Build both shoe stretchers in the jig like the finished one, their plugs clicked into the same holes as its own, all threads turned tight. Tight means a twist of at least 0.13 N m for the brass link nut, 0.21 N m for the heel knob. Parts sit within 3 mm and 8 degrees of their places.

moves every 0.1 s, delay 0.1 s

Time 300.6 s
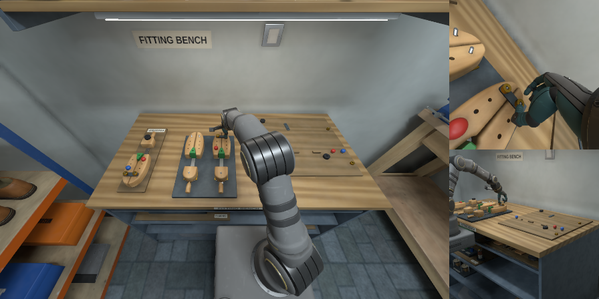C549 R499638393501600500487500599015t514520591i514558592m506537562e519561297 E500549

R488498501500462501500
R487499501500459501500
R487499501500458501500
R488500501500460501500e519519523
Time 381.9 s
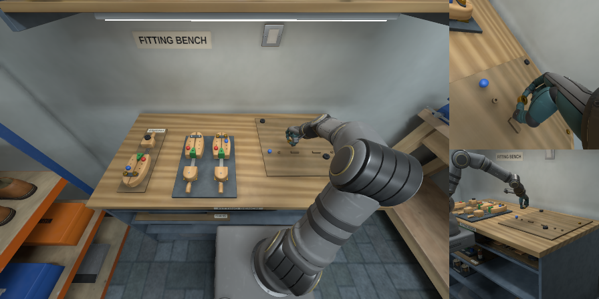C549 R572633376501600501477499597006t515525591i515550592m506537554e557554284 E500549

R423498518500466500500
R422499518500466500500
R423500518500467501500
R422501518500467501500
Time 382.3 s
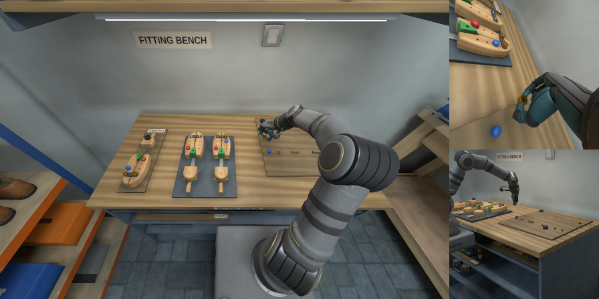C549 R543632383501600501439500579006t515525591i515550592m506537554e555557291 E500549

R424503518500467500500
R430505516500470500500
R439506514500474500500
R456507510500481501500
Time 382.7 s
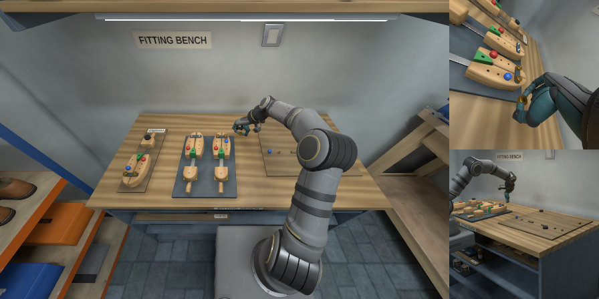C549 R515633389501600500412500548006t515525591i515550592m506537554e552566305 E500549

R472507506500488501500
R487505503
R496501501501498500500
hold
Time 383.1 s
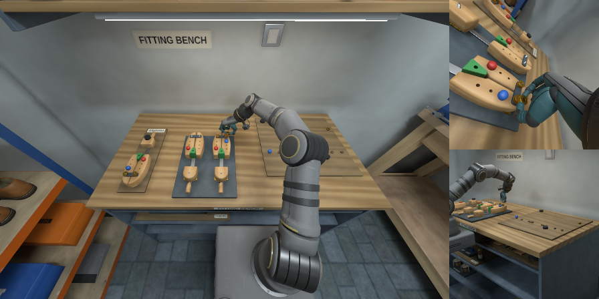C549 R502636392500600500405500531006t515525591i515550592m506537554e547573313 E500549

R501499500
hold
B500501500
B500509500
